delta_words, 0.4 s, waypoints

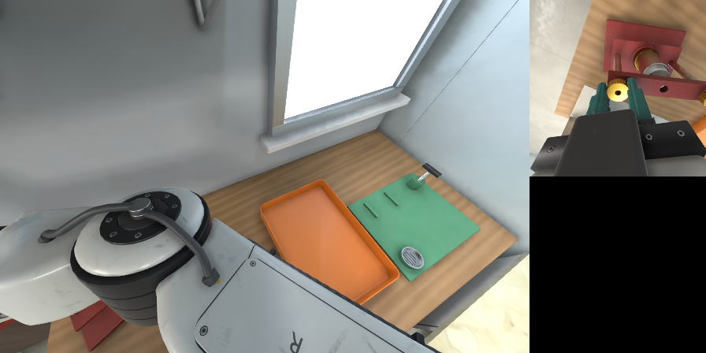R -433 349 -14, 0 100 0, 42 0 91, 29. Base. Head -6 54. Camera 580, 0 81 58, 100 0 0

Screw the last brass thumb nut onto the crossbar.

R left 1 down 2 away 1 cw 51 close 9 B500500500
